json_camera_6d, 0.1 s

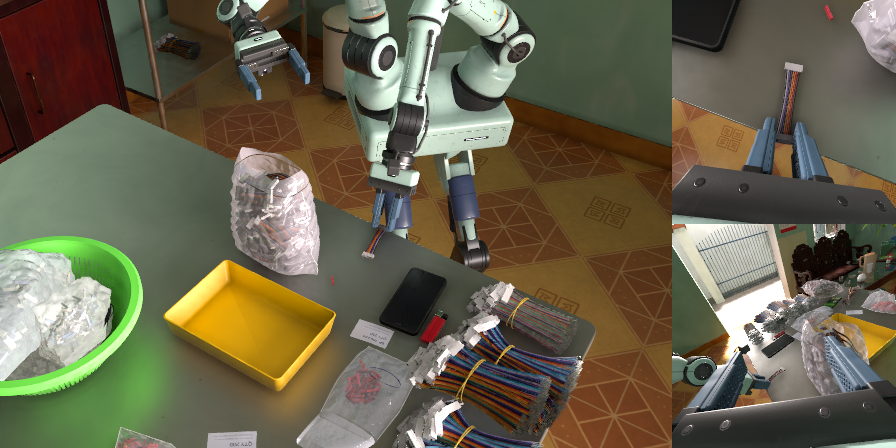R -108 -278 1431, 46 74 -49, -89 36 -30, 94. L 101 -1 1539, -20 96 20, -92 -26 29, 23. Camera 1029, 1 -75 -66
{"right": {"position": [-0.108, -0.278, 1.431], "rotation": [0.047, -0.566, -0.823, -0.886, 0.357, -0.295], "gripper": 0.094}, "left": {"position": [0.101, -0.001, 1.539], "rotation": [-0.334, 0.129, -0.934, -0.920, -0.259, 0.293], "gripper": 0.023}}

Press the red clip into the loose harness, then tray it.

{"right": {"position": [-0.108, -0.278, 1.431], "rotation": [0.047, -0.566, -0.823, -0.886, 0.357, -0.295], "gripper": 0.094}, "left": {"position": [0.100, 0.004, 1.525], "rotation": [-0.388, 0.112, -0.915, -0.891, -0.300, 0.341], "gripper": 0.014}}
